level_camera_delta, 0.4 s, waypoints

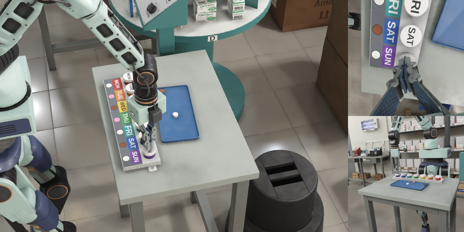R -94 1264 1153, -1 100 -1, 79 1 62, 0. Camera 1329, -1 71 71, 100 1 0

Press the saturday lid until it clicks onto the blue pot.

R488494550
